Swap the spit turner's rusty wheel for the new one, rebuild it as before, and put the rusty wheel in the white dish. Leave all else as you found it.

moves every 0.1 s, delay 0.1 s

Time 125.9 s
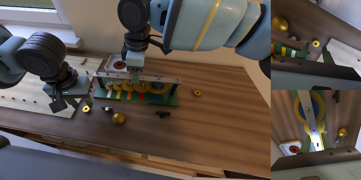C552 R501576324500600500489500401037e569525289 L452591302500600500400500495044e376533284 E509552

R500492500
R500486500
R500483500
R504481500500497500508
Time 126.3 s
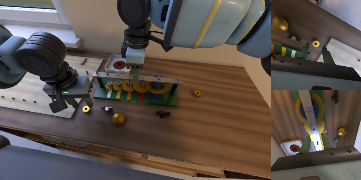C552 R501572324500600500489500401037e569523289 L452591302500600500400500495044e376533284 E509552

R512479499500493500500
R525482499500489500500e521490494
R539488498499485500500e534493491
R549494498500483500500
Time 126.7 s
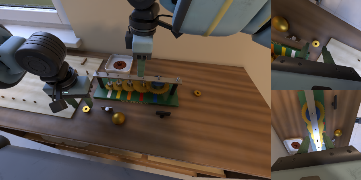C552 R509564323500600500502500400045e578519287 L452591302500600500400500495044e376533284 E509552

R552499498500483500500
R552504498500483500500
R551507498500483500500
R551511498500482499500e539510482
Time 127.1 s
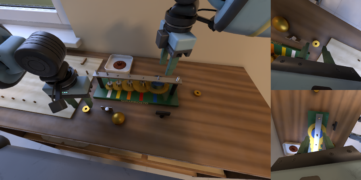C552 R531564323500600501527501404045e597523281 L452591302500600500400500495044e376533284 E509552

R550515498500482499500e537510480
R549519498500482500500e535512479
R546524497499483500500
R542529498500483499500
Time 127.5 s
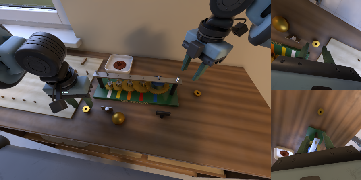C552 R552571322500600500552500414045e612528272 L452591302500600500400500495044e376533284 E509552

R535534498500483499500
R525535499500485500500
R514531499500488500500
R506522500500492500500
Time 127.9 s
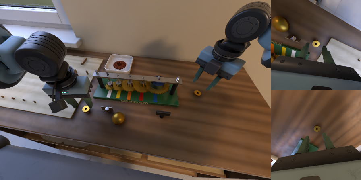C552 R565585321500600500570500429045e619537267 L451591302500600500400500495044e376533284 E509552

R501511500
R500504501
R500501500
hold
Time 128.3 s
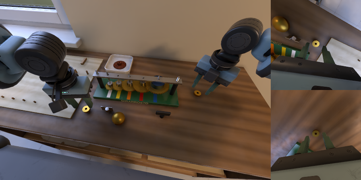C552 R566590321500600500574500432045e620538267 L452591302500600500400500495044e376533284 E509552

hold
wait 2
R500507500e500499500 L500508500
R500515500 L500515500
R500518500 L501517500
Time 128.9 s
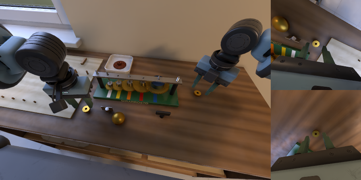C552 R566592321500600500573500432045e620539267 L451593302500600500400500495044e376535285 E509552

R500516500 L501515500
R500510500 L500510500
R500505500 L500506500
R500502500
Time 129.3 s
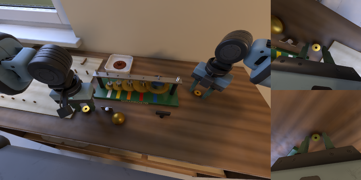C552 R566597321500600500573500432045e620541267 L452599302500600500400500496044e377537285 E509552

hold
hold
R500500500500500500469 L500499500500500500469
hold
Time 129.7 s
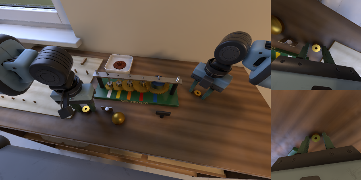C552 R566598321500600500573500432043e620541267 L452599302500600500400500496044e377537285 E509552

hold
hold
hold
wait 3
R500496500 L500496500
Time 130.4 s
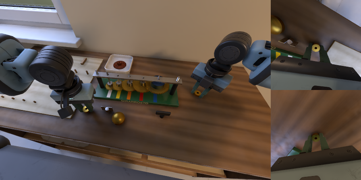C552 R566598321500600500573500432025e620541267 L452599302500600500400500496025e377537285 E509552

R500491500500499500500 L500492500500499500500
R499484500500494500500 L500487500500495500500
R499479500500488500500 L500483501500491500500
R497473500500484500500 L500478503500487500500
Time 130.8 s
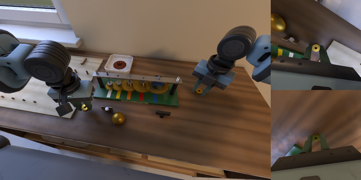C552 R566592321500600500579500439025e620539267 L452594302500600500401500489025e377535285 E509552

R495470500500482500500e498493502 L501475504500484500500e502486500
R493469499500481500500e495485504 L503474506500483500500
R490470499500480500500e493481505 L504474509500483500500
R487471500500481500500e491483506 L505475512500483500500
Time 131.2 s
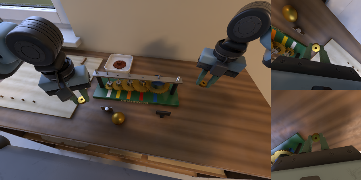C552 R563578321500600500593500464025e618532268 L453582304500600500406500465025e378529285 E509552

R483474499500481500500e490487508 L506476514500483500500
R479476499500481500500 L507478516500483500500
R477480499500481500500 L507480517499483500500
R474482499500480500500 L508480519500483500500
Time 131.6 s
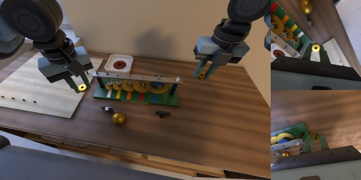C552 R555568320500600500600500492025e612528272 L455573311500600500419500442025e382524288 E509552

R471488499500481500500 L508483520500483500500
R470493499500481500500 L509485522500483500500
R471498499500482500500 L509488523500483500500
R477503499500485500500e485497509 L510492523501483500500
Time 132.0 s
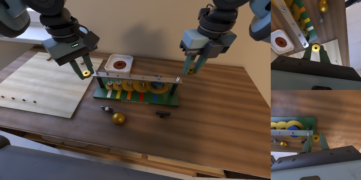C552 R542565320501600500598500520025e604526278 L459567321500600499436499423025e388521292 E509552

R485506499500490501500e492500505 L510496522501484500500
R493505499500495501500 L508502517500487500500
R498504499 L504507510500491500500
L501507504
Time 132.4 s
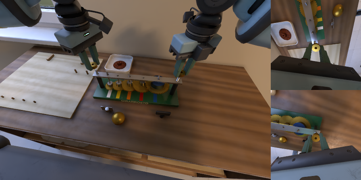C552 R538567319500600500595500530025e601526279 L462567328500600500453499412025e393520295 E509552

R500501500 L500504501
L500502500500499500500
hold
hold
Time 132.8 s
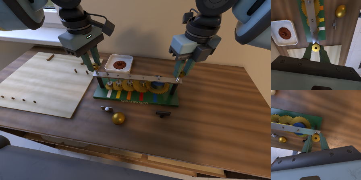C552 R538567319500600500596500529025e602527279 L462568328500600500454500411025e393521295 E509552

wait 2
R500502500 L500502500
R500505500 L500505500
R500506500 L500506500
R500505500 L500505500
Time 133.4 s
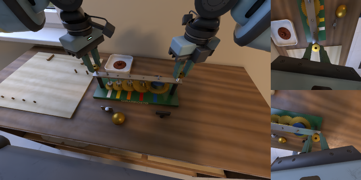C552 R538569319500600500596500529025e602528279 L462570328500600500454500411025e393522295 E509552

R500503500 L500503500
hold
hold
R500503500 L500503500
R500506500 L500506500
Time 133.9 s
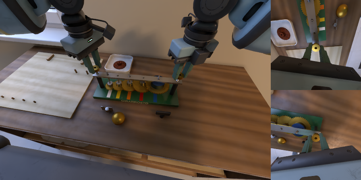C552 R538570319500600500596500529025e602528279 L462571328500600500454500411025e393522295 E509552

R500508500 L500508500
R500507500500503500500 L500507500500504499500
R500505500500521500500 L500504500500522500500e499502500
R500503500500541500500 L500502500500541500500e499502500
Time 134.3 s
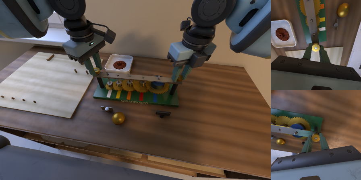C552 R538572320500600500597500524025e602529280 L462573329500600500449500414025e392524296 E509552

R500503500500551500500 L500502500500550500500
R500503500500552500500e500496500 L500502500501552500500
R500503500500553500500 L500502500501553500500
R500503501500553500500e500494499 L500502500501553500500e501503501
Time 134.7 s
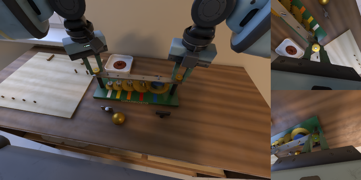C552 R538572319500600500589500454025e602528279 L462574328500600500405500469025e392526296 E509552

R500503501499553500500 L500502500501553500500
R500503501500553500500 L500502500501553500500
R500503500500553500500e500495499 L500502500500553500500e501503501
R500503500499553500500 L500502500500553500500
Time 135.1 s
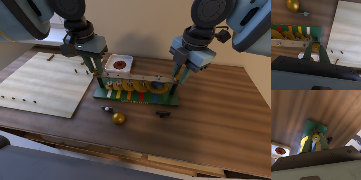C552 R538573320500600501530501405025e602525279 L462574329500600500411500545025e392527296 E509552

R500503500499553500500e499493499 L500502500501552500500
R500503501499553500500 L500502500501552500500
R500503501500553500500 L500502500501553500500e501504501
R500503501500553500500 L500502500501553501500
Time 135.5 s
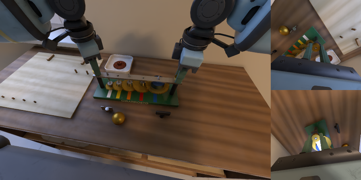C552 R538573320500600500455500411025e602523278 L462574329501600500467500594025e392529297 E509552

R500503501499553500500e500493498 L500502500501553501500
R500503501500553500500 L500502500501553500500
R500503501500553500500 L500502500501553500500e500502501
R500503501500553501500 L500502500501553500500
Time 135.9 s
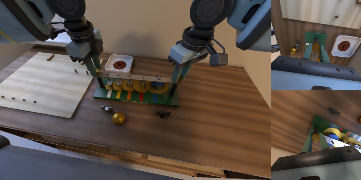C552 R538573320501600500405501468025e602520278 L462574329500600500542500591025e393530297 E509552

R500503501500553501500e500494498 L500502500501553500500
R500503501500553500500 L500502500501553500500
R500503501500553500500e499492498 L500502500501553500500e499502500
R500503501500554501500 L500502500501553500500
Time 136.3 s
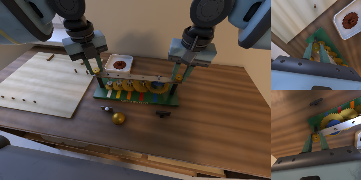C552 R538573319501600500410501543025e601517277 L462574328500600500594500535025e393532297 E509552

R500503501500554500500e499493498 L500502500501553500500
R500503501500553500500 L500502500501553500500
R500503501500552501500e499491497 L500502500501553500500e499502500
R500503501500549501500 L500502500500549500500
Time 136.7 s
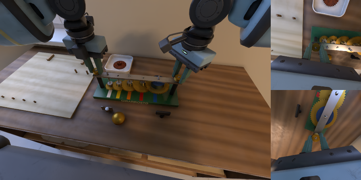C552 R538573319500600500467500594025e600513276 L462574329500600500591500460025e393533298 E509552

R500503501500532500500 L500502500500531500500
L499502500500512500500
hold
hold
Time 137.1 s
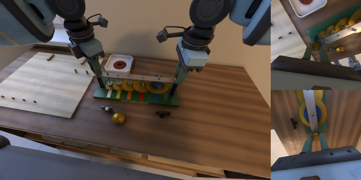C552 R538573319500600500504500600025e600512276 L462574328500600500570500429025e393533298 E509552

R500503501500501500512 L500502500500500500512
hold
hold
hold
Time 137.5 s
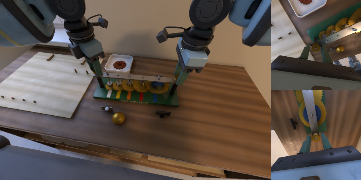C552 R538573319500600500504500600037e600512276 L462574328500600500570500429037e393534297 E509552

R500500499500496500500 L500500500500496500500
R500499500500476500500 L500500500500477500500
R500499500500456500500e502506501 L500500500499457500500e500496498
R500500500500446500500 L500499500499446500500
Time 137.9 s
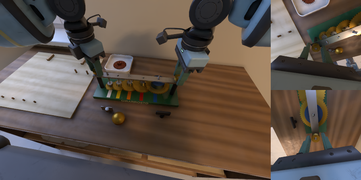C552 R538573319500600500480500598037e600514276 L462574328500600500585500447037e393533297 E509552

R500499500501444500500 L500498500500444500500
R500499500500444500500e502507501 L500500500500444500500e501496498
R501499500500444500500 L500500500499444500500
R500500500500444500500 L500499500499444500500
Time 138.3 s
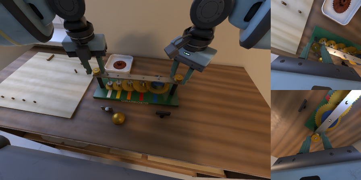C552 R538573319500600500415500552037e601517277 L462574328500600500596500527037e392531297 E509552

R500500500500444500500e501508502 L500499500500444500500e500495500
R500500500500444500500 L500500500500444500500
R500500500500444500500e501505501 L500500500499444500500
R500500500500444499500 L500500500499444500500
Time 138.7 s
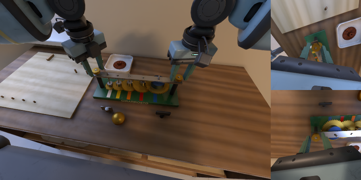C552 R538573319500600500404500472037e602521278 L462574328500600500545500589037e392530297 E509552

R500500500501444500500 L500500500500444500500e500495499
R500501500500444500500 L500501500500443500500
R500500500500444500500e500504501 L500500500499443499500
R499500500500444500500 L500499500499444499500
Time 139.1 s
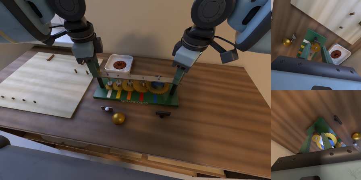C552 R538573320500600500456500410037e602524278 L462574328500600500464500593037e392528297 E509552

R500500500501444500500 L500500500500444500500e500495499
R500500500501444500500 L500500500499444500500
R500500500500444500500 L500500500499444500500e501493499
R500500500500444500500e500505501 L500500500499444500500
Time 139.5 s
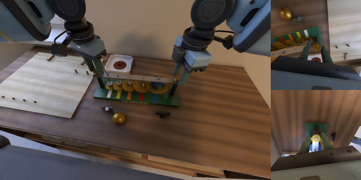C552 R538573320500600500537500407037e602527279 L462574329500600500407500536037e392527296 E509552

R500500500500443500500 L500500500500444500500
R500500500501444500500 L500500500500444500500
R500501500501444500500e500504501 L500501500499444500500
R500500500500444500500 L500500500499444500500
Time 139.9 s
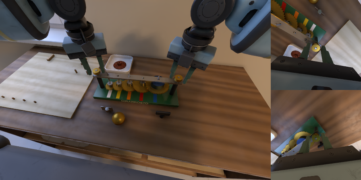C552 R538573320500600500594500465037e602529279 L462574328500600500411500455037e392525296 E509552

R500500499500444500500 L500499500500444500500e500492498
R500500500500444500500 L500500500500444500500
R500500500501447500500e499502501 L500500500500448500500
R500500500501466500500 L500501500500467500500
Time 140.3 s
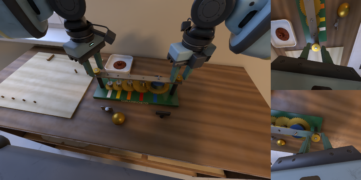C552 R538573320500600500589500546037e602531280 L462574328500600500472500404037e392522295 E509552

L500500500500487500500
R500500500
R500500500500500500476 L500500500500500500476
hold
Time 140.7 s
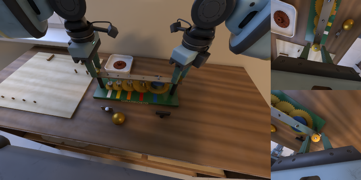C552 R538573319500600500578500563034e602530280 L462574328500600500493500400036e392522295 E509552

hold
hold
R500500500500504500500 L500500500500504500500
R500500500500524500500 L500500500500523500500
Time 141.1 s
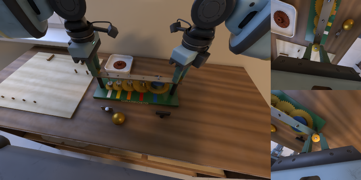C552 R538573319500600500578500562025e602531280 L462574328500600500492500400025e393522295 E509552

R500500500499544500500e500496500 L500500500500544500500e498503500
R500500500499554500500 L500500500500554500500
R500500500500556500500 L500500500500556500500
R500500500500556500500e500494499 L500500500501557500500e498505500
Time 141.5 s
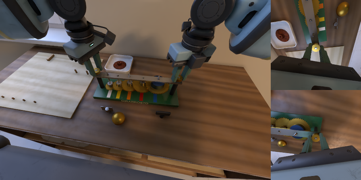C552 R538573319500600500600500503025e602530279 L462574328500600500434500425025e392525296 E509552

R500500501500556500500 L500500500501557500500
R500500501500556500500 L500500500501556500500e501503501
R500500501500556500500e500495499 L500500500500556500500
R500500500500557500500 L500500500500556500500
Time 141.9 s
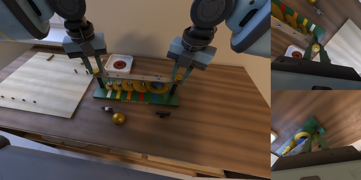C552 R538573319500600500570500428025e602527279 L462574328500600500400500498025e392525296 E509552

R500500501500557500500e501494498 L500500500501556500500
R500500501500556501500 L500500500501556500500
R500500501500556500500e500492498 L500500500500557500500e498504500
R500500501500557500500 L500500500500557500500
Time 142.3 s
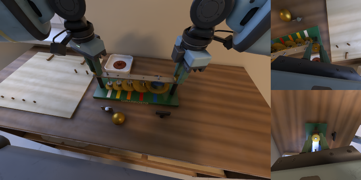C552 R538573319500600500494500400025e602524278 L462574328500600500432500573025e392528296 E509552

R500500500500557500500 L500500500501556500500e499503500
R500500501500556500500 L500500500501556500500
R500500500500556500500e500492498 L500500500501556500500e500501499
R500500501500556500500 L500500500501556500500
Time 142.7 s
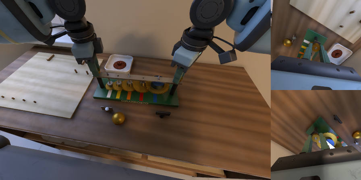C552 R538573319501600500422500438025e602522278 L462574328500600500508500600025e392530297 E509552

R500500501500556500500e499491498 L500500500501557500500
R500500501500556501500 L499500500501557500500
R500500501500556500500 L500500500501556500500
R500500501500557500500e498491498 L500500501501556500500e500502499
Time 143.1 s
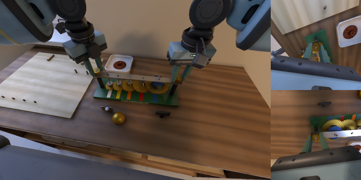C552 R538573319500600500401500516025e601519278 L462574328500600499580501561025e393532297 E509552

R500500501501557500500 L500500501501556499500
R500500501501556500500 L500500501501556499500
R500500501500556500500e499490497 L500500501501556499500e499502500
R500500501500556500500 L500500501501556499500
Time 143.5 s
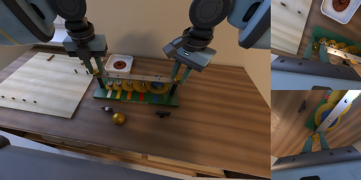C552 R538573319500600500446501584025e601515277 L462574328500600499598500482025e393533298 E509552

R500500501501552500500 L500500501501553499500
R500500501501533500500 L500499501501533499500
L500499500501512499500
R500500501500502500500
